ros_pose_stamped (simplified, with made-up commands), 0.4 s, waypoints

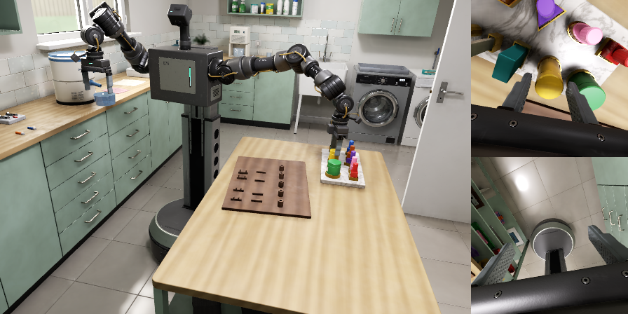R 585 -93 324, 0 0 -100, 0 -100 0, 110. L 233 846 105, 0 0 -100, 91 42 0, 52. Base. Camera 1685 992 665, -85 -35 -40, -40 92 3
right_pose: {position: {x: 0.5853, y: -0.0929, z: 0.3236}, orientation: {x: 1.000, y: 0.000, z: 0.000, w: 0.000}}
right_gripper: {position: 0.1100}
left_pose: {position: {x: 0.2331, y: 0.8458, z: 0.1050}, orientation: {x: 0.538, y: 0.843, z: 0.000, w: 0.001}}
left_gripper: {position: 0.0522}
base: {forward: 0.0000, left: 0.0000, turn_left: 0.000}

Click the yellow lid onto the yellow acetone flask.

right_pose: {position: {x: 0.5852, y: -0.0929, z: 0.3236}, orientation: {x: 1.000, y: 0.000, z: 0.000, w: 0.000}}
left_pose: {position: {x: 0.2315, y: 0.8378, z: 0.1370}, orientation: {x: 0.538, y: 0.843, z: 0.000, w: 0.001}}
base: {forward: 0.0001, left: -0.0001, turn_left: 0.000}
